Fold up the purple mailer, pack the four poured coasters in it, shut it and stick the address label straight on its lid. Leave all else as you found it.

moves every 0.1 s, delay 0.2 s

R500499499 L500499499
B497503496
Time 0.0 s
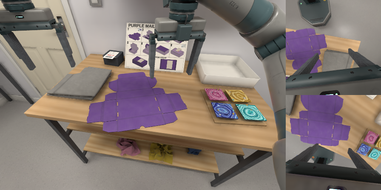C543 R525563342500600500599500515128e601533337 L418558349500600500401500485128e365528294

B490511486
B480523472
B471533459
R498497495 L498498495 B464541450
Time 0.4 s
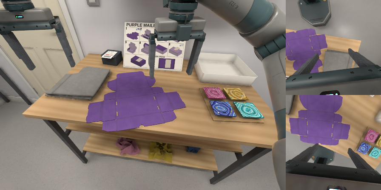C543 R525563342500600499599500515128e600533335 L418559349500600499401500485128e364528293

B461545446
B460546444
B463543447
B469537455
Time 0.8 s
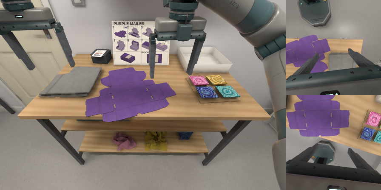C543 R525563342500600500599500515128e601533337 L418558349500600500401500485128e365528295

B476527466
B485516479
hold
hold
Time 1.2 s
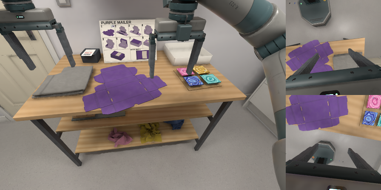C543 R525563343500600500599500515128e601533338 L418559350500600500401500485128e366528296

hold
hold
hold
hold
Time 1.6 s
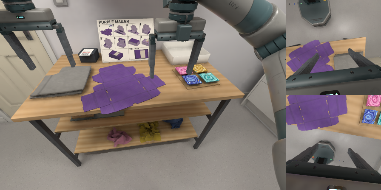C543 R525563342500600499599500515128e600533336 L418559349500600499401500485128e365528294

hold
hold
hold
hold
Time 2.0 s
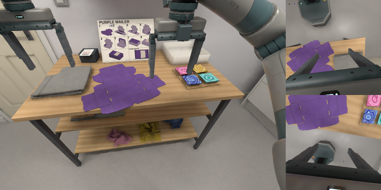C543 R525563342500600500599500515128e601533337 L418558349500600500401500485128e365528294

R497505521503500500460e502493498 L502508509500500500460e504496502
R493512544506500501460e503485495 L505518520500500500460e507492504
R490517564509500501460e502477493 L506526529500500500460e511488506
R490520572510500502460e499476494 L507529534501500500460e514486508
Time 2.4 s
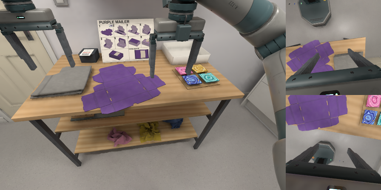C543 R524564347500600501599500515092e601531336 L418560352500600499401500485093e366527295

R490519575511500502460e493485499 L507530534501500500460e516485509
R490519576512500502460e488497505 L506529534501500500460e517491512
R489519577512500502460e483507509 L506530534501500500460e518500517
R489520577512500502485 L506530533501500500485
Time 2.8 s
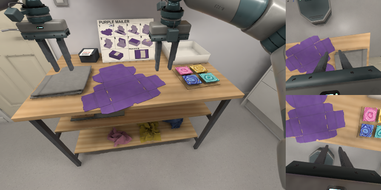C543 R521570369499599511599500515014e599526335 L421570362500600499401500485015e370523297

R489520577512500502500 L506532532
R488520576512500502500 L506532529
R489520575512500502500 L505533527
R488521575512500502500 L505534525
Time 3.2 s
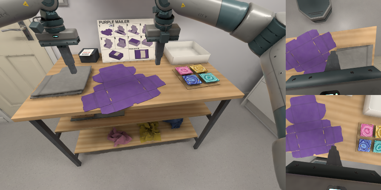C543 R518577392497598521599500515000e593530339 L422580372500600499401500485000e375526303

R489524572511500502500 L504535521
R490529567511500501500 L503537516501501500500
R491538556509500501500 L502537510
R493545543508500501500 L501538507
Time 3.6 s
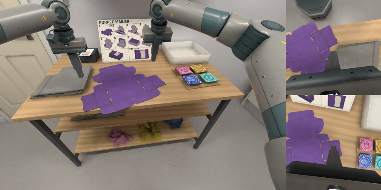C543 R514584415495595531599500515000e584535342 L424590379500600499401500485000e379532307

R495554528 L501538504
R497555515504500501500 L501537502
R499543506 L501527500
R500526501
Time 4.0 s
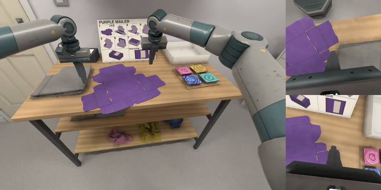C543 R513599426495593537599500515000e580544345 L424602381500600500401500486000e379538309

R500510499
hold
hold
hold
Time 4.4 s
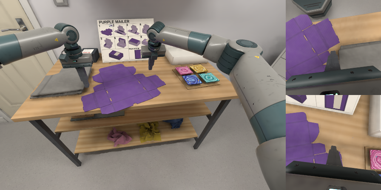C543 R512605426494592538599500515000e581547345 L424606381500600500401500486000e378540309

hold
L500499499
R500498498
L500498498
R500498498
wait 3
R500509500 L500505500
R500519501500501500500 L500511501
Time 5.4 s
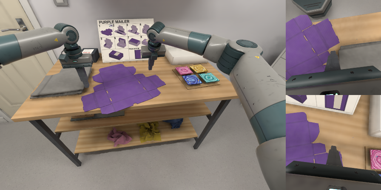C543 R512605426494592538599500515000e581547345 L424606381500600500401500486000e378540308

R500529502 L500517502
R501531501 L500520503e504509504
R506524489497501499500 L500520502
R512514476493500499500 L500519501
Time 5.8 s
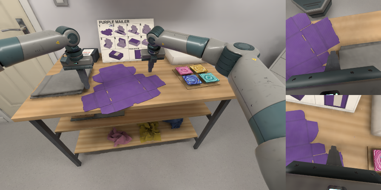C543 R512612427495592538599500514000e580551345 L424611382500600500401500486000e378543309

R517506464490500498500 L502515497501501500500
R518502458488500498500 L504511493
R520502456487500498500 L506506488
R520502455486500498500 L507503485
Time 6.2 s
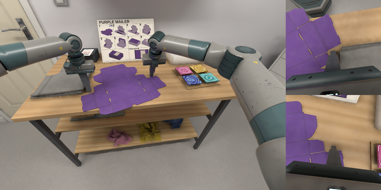C543 R516616419496595531599500514000e585552344 L424616381500600500401500486000e378545309

R521502455486500498500 L507501483
R521502454485500498500 L507501483499500500500
R520502454485500498500 L506501484
R519502455486500498500 L505501486
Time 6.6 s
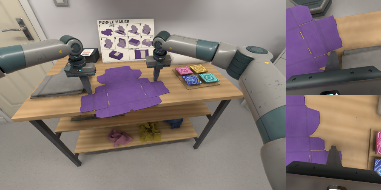C543 R522616406497598518599500514000e592552342 L426617377500600501401500487000e376545308

R519502456486500498500 L504501487
R517501458488500498500 L503500489
R513501465e513500495 L502494492
R509498473495500499500e508497497 L501486496
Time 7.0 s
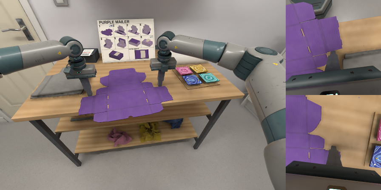C543 R527617393499600505599500514000e598552340 L427617374500600500401500487000e375545307

R504483486 L500476500
R501468497 L499470504
R499466503 L499475503
R499476503
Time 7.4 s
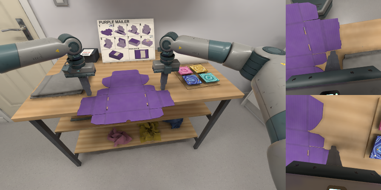C543 R529614387500600500599500514000e600549339 L427612373500600500401500487000e374542306

hold
hold
L501498500
hold
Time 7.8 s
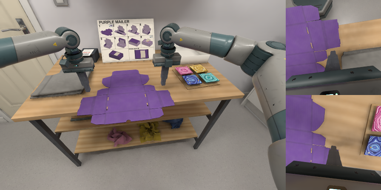C543 R529608388500600500599500514000e599547339 L427608374500600500401500487000e375540306

R499499497501500500540 L500498499500499500540
R491499490503500500540 L500496500497494497540
R482498482506500501540 L500493500493488494540
R475497475508500501540 L500490501490483491540
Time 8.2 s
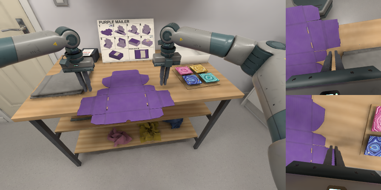C543 R529608387500600501599500513039e599546339 L427608374501600499401500485041e375540306

R472497471509500501540 L500489501488481490540
R471497470509500501532 L500488501488480490519
R470497470509500502500 L500487501487479490500
R470497470509500502500 L500487501487479490500
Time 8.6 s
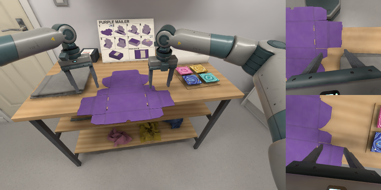C543 R521607380499600510599500513110e599546339 L427605375511599489406507467100e377541308

R470496470509500502500 L500488501487479490500
R470496469509500502500 L501490501488480489500
R470496469509500502500 L501491501488480489500
R470497469509500502500e479492506 L501493501488479489500
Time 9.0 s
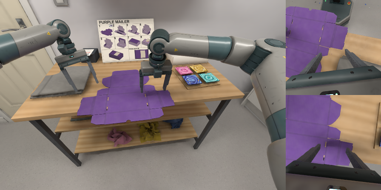C543 R512607371498598520599500513110e596545340 L427601375525595480417510446100e379543310

R470497470510500501500e476493507 L501493501488479490500e504508505
R470497469509500501500 L502494502488479490500e504510505
R470496469509500501500 L502495501487479490500e503510503
R470496469509499502500 L502497501487480490500
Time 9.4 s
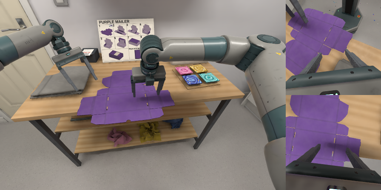C543 R502606362496595530599500513110e590542342 L427599376541588475432511427100e379545310

R470496469509499502500 L502498501487480489500
R471497470509500502500 L503498502488480489500
R472498471509500502500 L503499502488479489500
R473501472509500501500 L504500502488479490500
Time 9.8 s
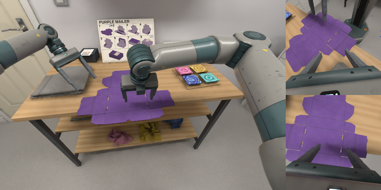C543 R493605353495592539599500513110e579540345 L428599377556579474450506413100e378549310

R475504474508500501500 L505501501488479490500
R480509479507500501500 L507502501488479490500
R485514484505500501500 L509504500487479489500
R491519490 L511506499487479489500
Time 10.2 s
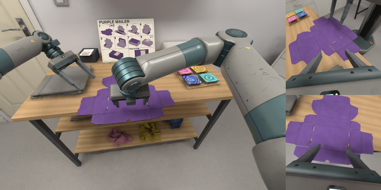C543 R485606345494588547599500513110e567540346 L429599378569569478471498404100e375554307

R495522494 L513508499487479489500
R498522496 L515509498488480489500
R500521497 L516510498488480489500
R501519499 L516511497488479489500e480518480
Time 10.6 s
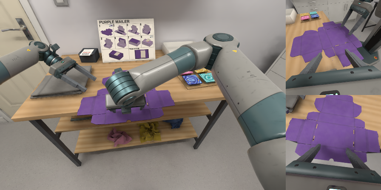C543 R483612343494587549599500513110e562544347 L433602378580558486492487401100e369560302

R501517500 L517511498488480490500e482517479
R501513501 L524510497491485493500
L534509497
L542506498498496497500
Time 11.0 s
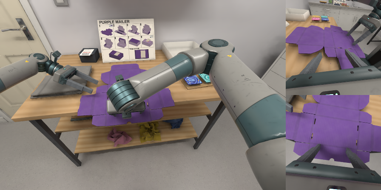C543 R483618343493587549599500513110e562548348 L438606377587549496510475404100e363566296

L546504498
L547503499500499498500
R501498499 L545503499502499498500
R501489497 L533502499507499499500
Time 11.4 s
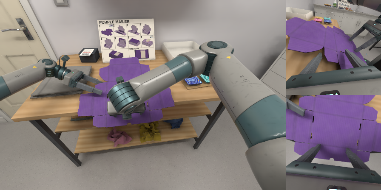C543 R483619343493587549599500513110e562549348 L451608377589546499513473405100e364568297

R501479494 L520501498513500500500
R500472487 L509499498518500501500e491502490
R500472478498500500500 L503498498521500502500
R498482468496500499500 L501498498522500502500
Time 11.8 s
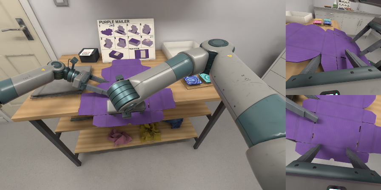C543 R482614342493587549599500513110e561546347 L459609377589546503513482402100e364570297

R496495461494500499500e480493499 L501499498522500502500
R495505456493500499500e475489498 L501499499521500502500
R495509456493500499500e474486497 L501499499521500503500
R497507467494500499500 L501500500521500503500
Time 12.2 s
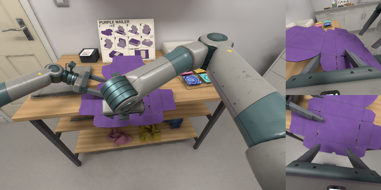C543 R481611331494589545599500513110e556542347 L459608377588545514513505401100e360571292

R499505480 L501501500522500504500
L501503501522500504500
L500503502522500504500
R500500499 L500503502518500504500
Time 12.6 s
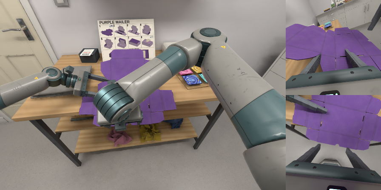C543 R480613324495591541599500513110e551539347 L459607376587543523513524404098e357573288

hold
hold
hold
hold
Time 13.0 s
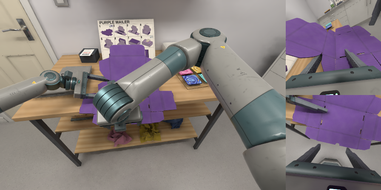C543 R480613324495591540599500513110e551539347 L459607376587541528513535407098e355575286

hold
hold
R501500500
R502500501
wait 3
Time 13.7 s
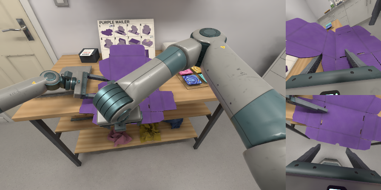C543 R480613324495591540599500513110e551539347 L459607376587540528513535407098e355575286

hold
L499506503505500504460
L499506503505500504460
L499505503505500503460
L502501500504500502460
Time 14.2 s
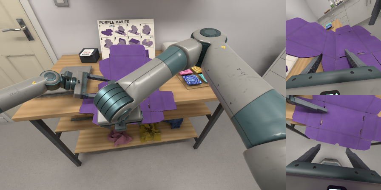C543 R480613324495591540599500513110e551539347 L459608377587541528513536408066e355575286

L501499499503500501460
L501501499502500502490
L500510500497500501490
L501513498490500500490
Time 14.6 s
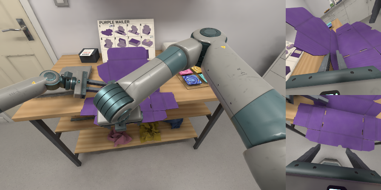C543 R480613324495591540599500513110e551539347 L459607377586541529513539409027e355575286

L501519498484500499490
L501526498481500500490
L501528497483500500490
L501527498489499502491
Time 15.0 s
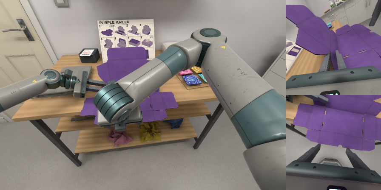C543 R480613324495591540599500513110e551540347 L459607377588541523513527404018e357575288

hold
L502508499499500502497
L501504499500500502500
hold
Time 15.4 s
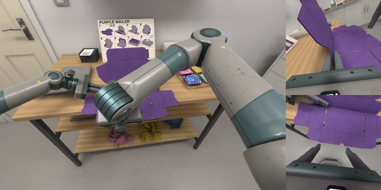C543 R480613324495591540599500513110e551539347 L459612376588544519513517402008e358575289

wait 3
L501504500499499501500
L501504500498500501500
L501504500495500501500
L501504500493500500500e506495509
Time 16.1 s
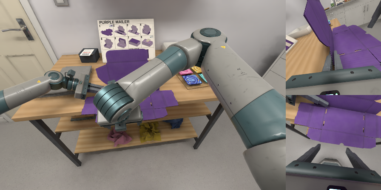C543 R480613324495591540599500513110e551539347 L459612376588544519513517402008e358575289

L501505501490500500500e508495511
L501504501488499499500
L501504500489499500500
L501504500492499500500
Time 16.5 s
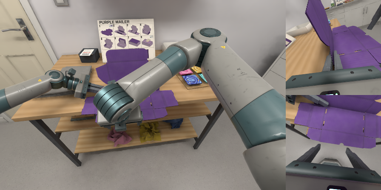C543 R480613324495591540599500513110e551539347 L459613376588545516513509401007e360574291

L501503500495500500500
hold
hold
hold
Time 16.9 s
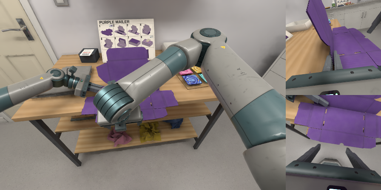C543 R480613324495591540599500513110e551539347 L459613376589545512513501401007e361574293

hold
R505510502
R509520506499500500500
R513529508499501500500
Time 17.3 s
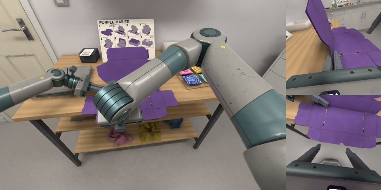C543 R480613324495591540599500513110e551540347 L459613376589545511513500401007e361574293

R514530510498501500500
R511519509493501499500
R506504509488500498500
R503493506482500498500
